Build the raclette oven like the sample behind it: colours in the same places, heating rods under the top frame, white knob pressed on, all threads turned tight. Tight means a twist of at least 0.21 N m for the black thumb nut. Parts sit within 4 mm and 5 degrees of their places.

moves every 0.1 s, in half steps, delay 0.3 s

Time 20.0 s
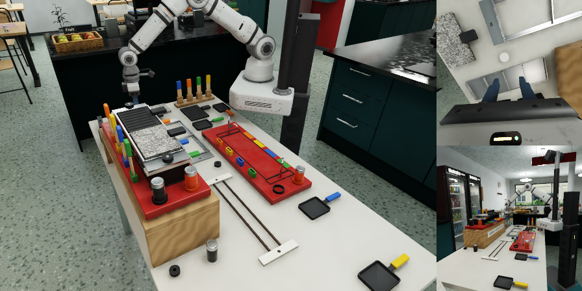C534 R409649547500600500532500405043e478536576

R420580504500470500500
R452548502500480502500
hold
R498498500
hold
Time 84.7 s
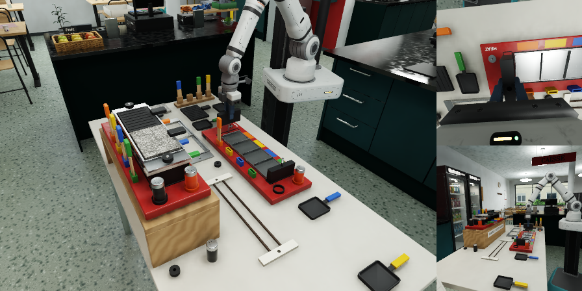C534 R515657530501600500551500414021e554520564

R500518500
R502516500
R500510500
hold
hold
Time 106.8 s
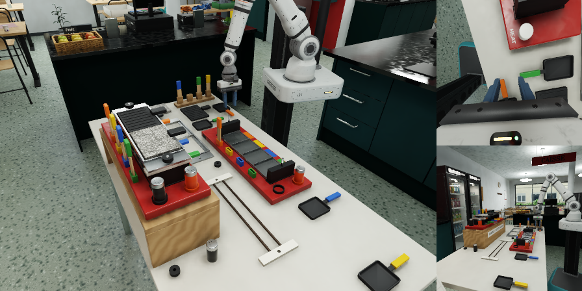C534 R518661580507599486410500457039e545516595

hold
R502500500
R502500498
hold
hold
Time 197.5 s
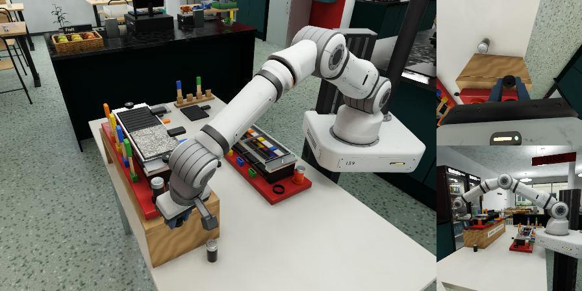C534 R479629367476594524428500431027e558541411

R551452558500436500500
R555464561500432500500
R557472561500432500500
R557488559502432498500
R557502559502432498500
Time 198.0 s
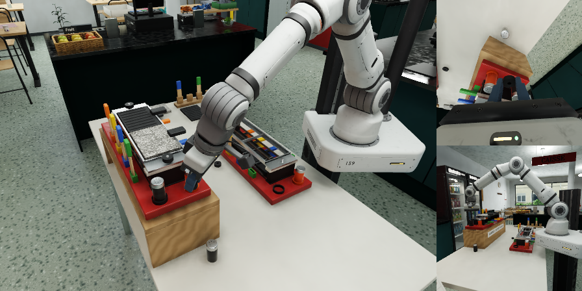C534 R490613380467594510469499405027e574516427

R557516559500432500500
R557526561500432500500
R557530559500434500500
R555532555502436500500
R555530553502438500500
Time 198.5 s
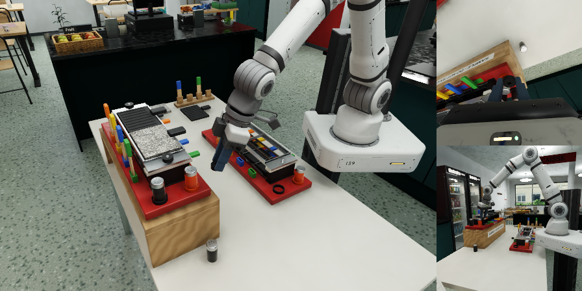C534 R505614396467594490528500404027e587504444

R555530553500438500500
R553530553500438500500
R555530555500438500500
R557530557502436500500
R561532559500432500500
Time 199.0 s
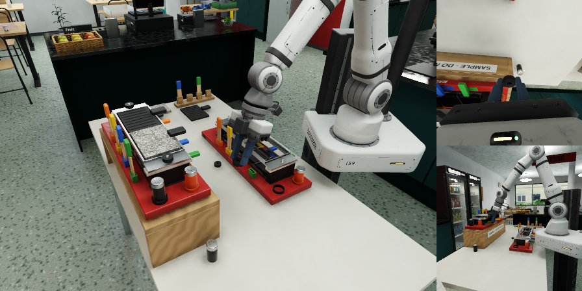C534 R519622410477594474574500433027e591500453

R563534563500430500500
R563536563500430500500
R563536565502430500500
R563536567502430500500
R563534567502430500500
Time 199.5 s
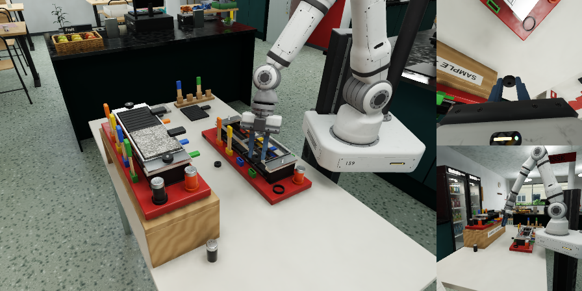C534 R535630426495594465599500485027e590500459

R563534567500430502500
R563534569500430500500
R563534569502430500500
R555530561502438500500
R538522542502458500500
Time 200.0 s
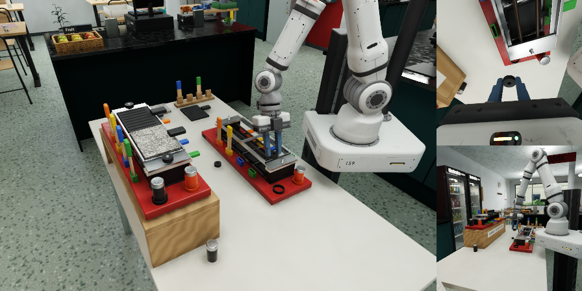C534 R551639443515594469589500545027e585501465

R519512523500478500500
R506504508
R502500502
hold
hold
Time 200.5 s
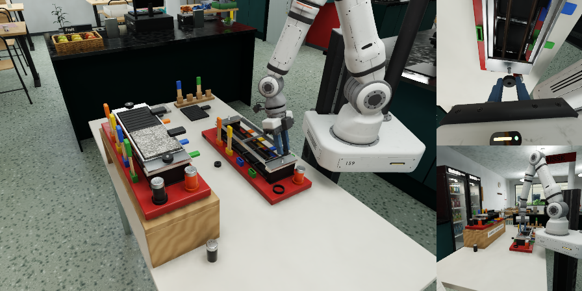C534 R560644453525594475570500571027e581503467

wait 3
R500502500
R498508500502498500500
R498512500
R500512500
R500510500
R500510500
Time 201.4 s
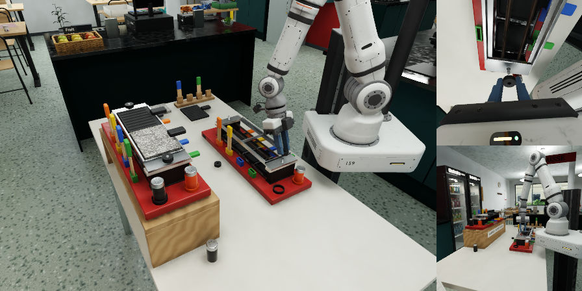C534 R560645453525594476570500572027e579504467

R500512500
R500512500
R500512500
R500512500
R500512500
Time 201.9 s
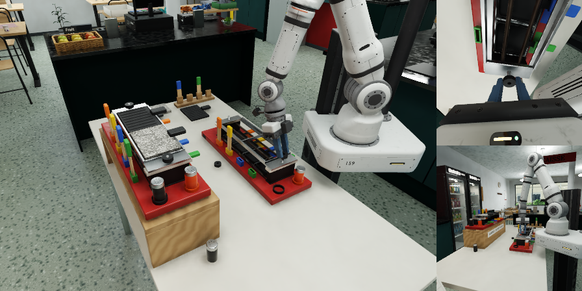C534 R559648453525594477569500572027e576505467

R500512500
R500512500
R500508500
R500500500
hold
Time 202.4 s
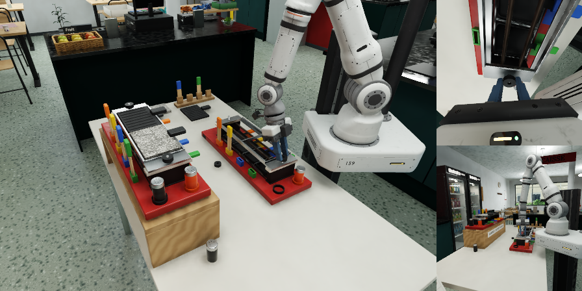C534 R559651453525594476569500572027e573507467

hold
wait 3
R500500500500500500513
hold
hold
hold
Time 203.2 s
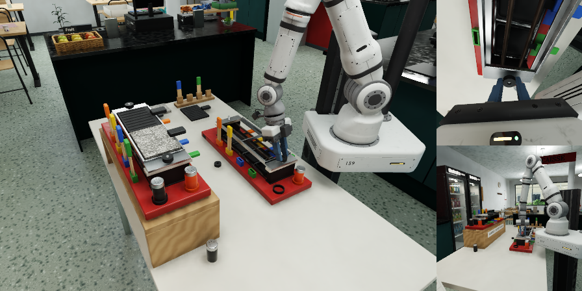C534 R559651453525594476570500572027e573507467

hold
hold
R500496498
R502494498502500502500
R502498498511500511500
R498502500515500517500
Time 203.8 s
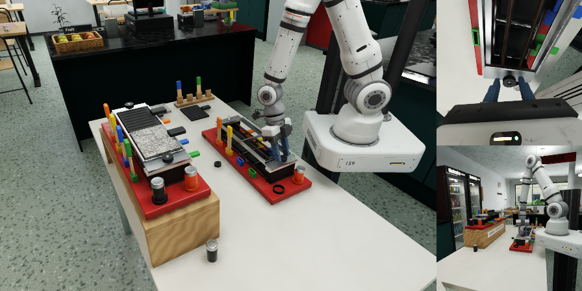C534 R559650453525594476570500572040e573507467

R496500498513500513500
R496500500
hold
hold
hold
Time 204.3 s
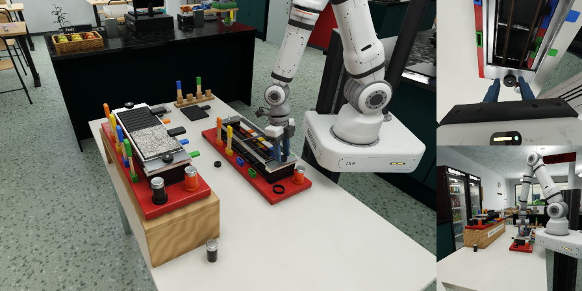C534 R559650452516597484570500572040e578505464

R500500500508544492500
R500500500515588485500
R500500500519610481500
R500498500519610481500
R500498500517610483500
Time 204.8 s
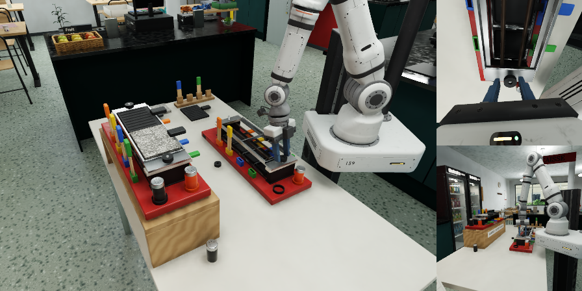C534 R559650452517597484587493548040e577505464

R500500500519610483500
R502500500519612481500
R500500498519612481500
R500500500517610481500
R500500500517610481500
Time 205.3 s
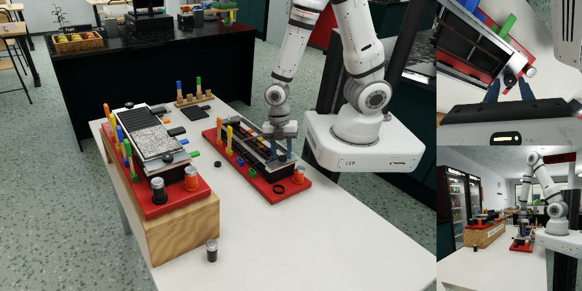C534 R559650452517597485586478453040e578505464

R500500500519610481500
R500500500519610481500
R500500500519612483500
R500500500519612483500
R500498500519610481500
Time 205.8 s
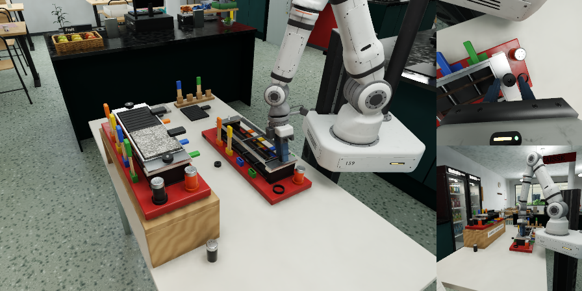C534 R559650452517597484505483402040e577505464

R500500500517610481500
R500500500519612481500
R500500500519612481500
R500498500519610483500
R500500500519610483500
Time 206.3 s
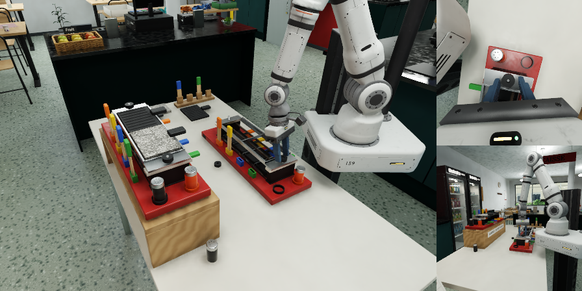C534 R559650452517597484419505442040e577505464

R500500500519612481500
R500500500517612481500
R500500500517610483500
R500500500519610483500
R500500500519610481500
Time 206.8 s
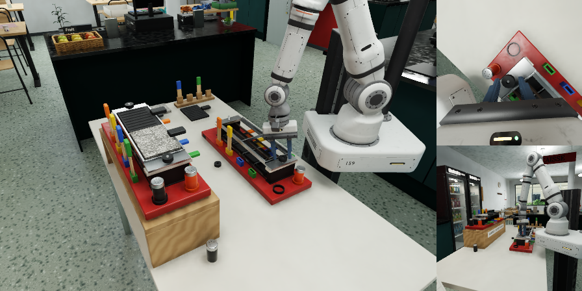C534 R559650452517597484409522536040e577505464

R500500500519612481500
R500498500519612481500
R500498500517604483500
R500500500511566489500
R500500500506526496500
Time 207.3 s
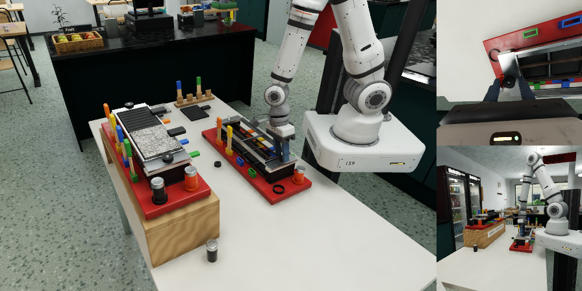C534 R559650453517597484485518597040e578505464

hold
R500500498500500500500
hold
R500500500
R500500500
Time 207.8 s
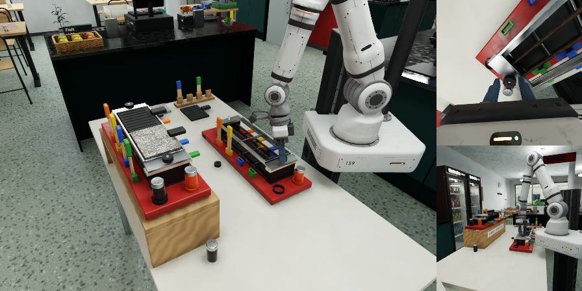C534 R559650452517597485515513598040e578505464

R500504500
R500510498498492500500
R500508498492456506500
R500504500487418515500
R500502500483396519500
R500502500481390517497
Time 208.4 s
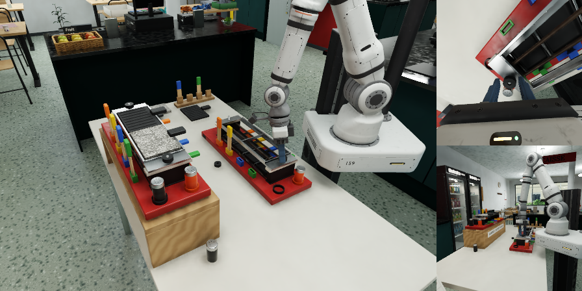C534 R559652452517597484510514598040e576506464

R498502498481390517500
R496502496481390517500
R498502496479390519500
R500502498481390517500
R500502498481390517500
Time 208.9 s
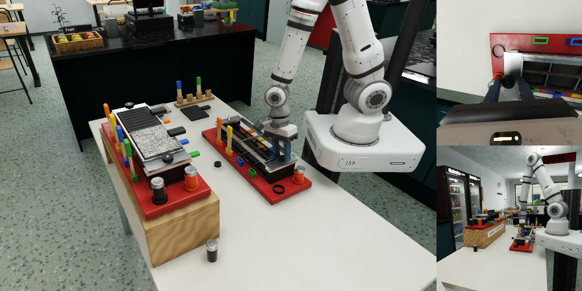C534 R559651453517597485427522564037e576505464

R498502498481390517500
R500502498481390517500
R500500500481390517500
R500500500481390517500
R500500500481390519500
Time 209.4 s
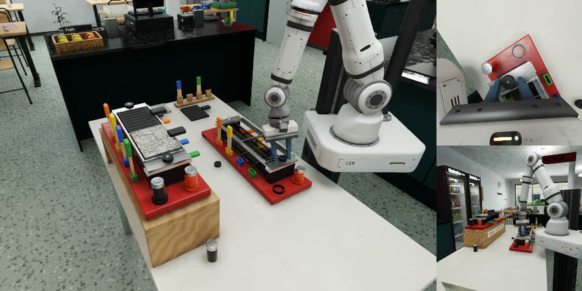C534 R559652452517597485405512472037e576506464

R500500500481390519500
R500500500481390517500
R500500500481390517500
R500500500481390519500
R500500500481390519500
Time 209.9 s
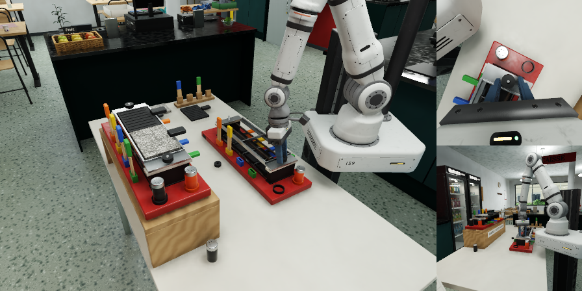C534 R559652452516597484470490405037e576506464

R500500498483390519500
R500502498483390519500
R500502498481390517500
R500502498481390517500
R498502498481394517500
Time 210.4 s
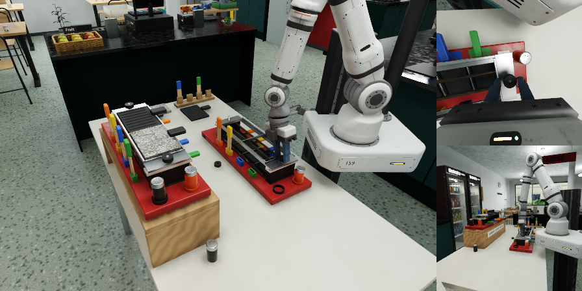C534 R559651452516597485563478425037e577505464

R500502498500498500500
hold
R500500500
hold
hold
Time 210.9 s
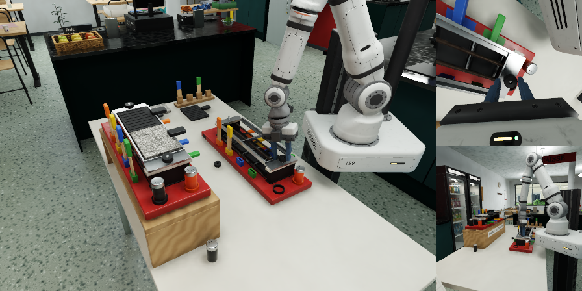C534 R559651452517598485587478455037e576505464

R500500500502520496463
R500500500506540494500
R500500500510552492500
R496500500510552492500
R496500500510552492500
R496500500508552492500
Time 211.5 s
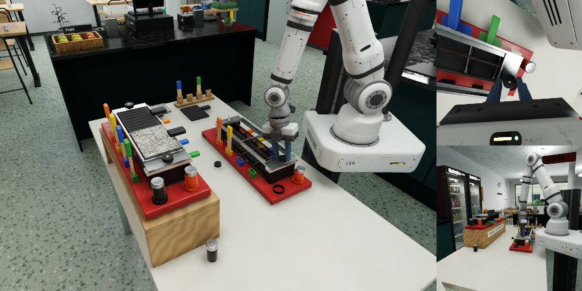C534 R560651452517597485577477440029e576505464

R496500500508554492500
R496500500508554492500
R496500500510552492500
R496500500510552492500
R496500500510552492500
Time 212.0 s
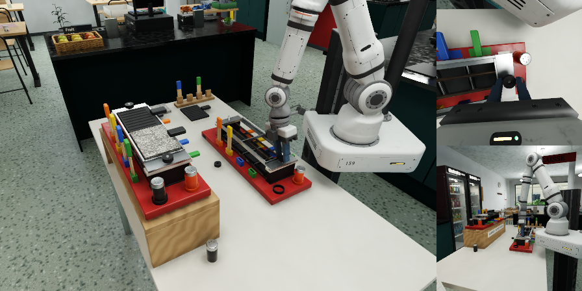C534 R560651452517597485540479411029e576505464

R498500500508554492500
R498500500508554492500
R498500500510552494500
R498498500510552492500
R498498500508552492500
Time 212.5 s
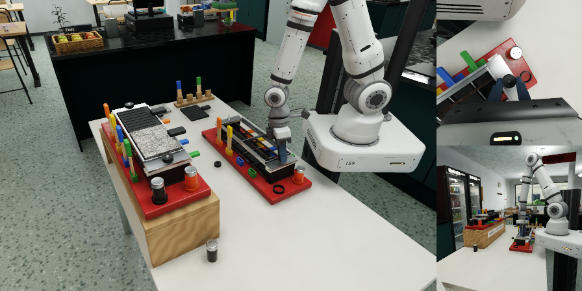C534 R559652452517597485494485401028e576505464

R498498498508552492500
R498498498510552494500
R498498498510552494500
R498498498510552492500
R498498498509552490500
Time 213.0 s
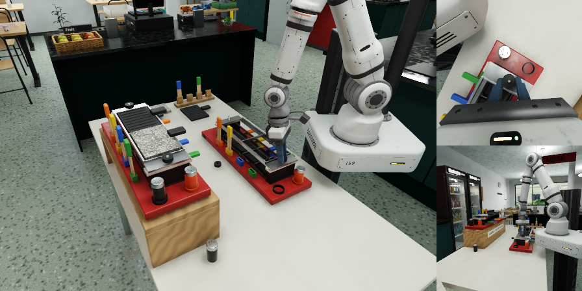C534 R559652453517597485450495413027e576505464

R498498498509550490500
R498500496508538492500
R498500496506526494500
R498500496504520494500
R498500496504518494500
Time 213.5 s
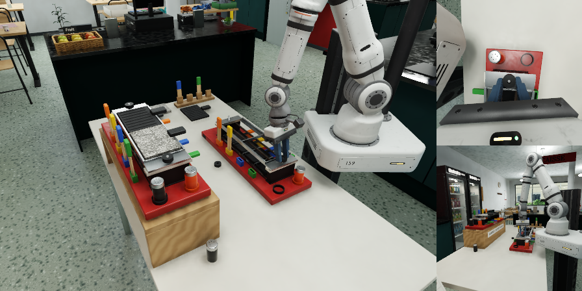C534 R559652453516597484418504443027e576505464

R496500496504518494500
R496500496504518494500
R496500496504518494500
R496498496504516494500
R496498496504516494500
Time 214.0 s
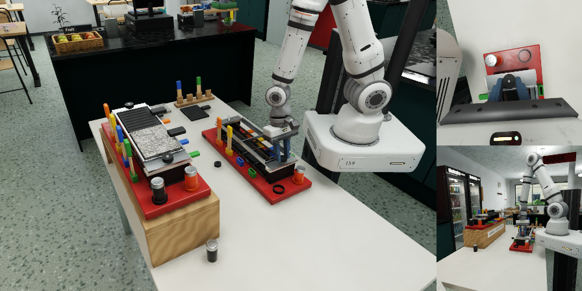C534 R559652453516598484409508458027e576505464

R496498496504518494500
R496500496504518494500
R496500496504520494500
R496500496506532492500
R496500496508544490500
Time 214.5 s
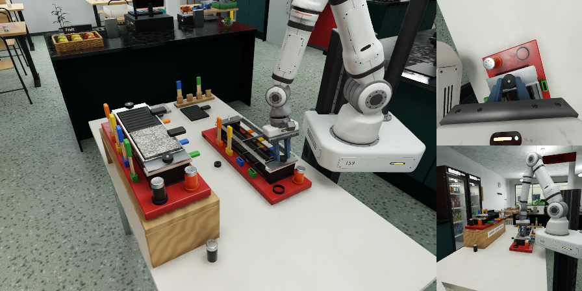C534 R560652453516598485404511473027e577505464

R496500496508550490500
R496500496508552490500
R494500496508552490500
R494500496507552488500
R494500496507552488500
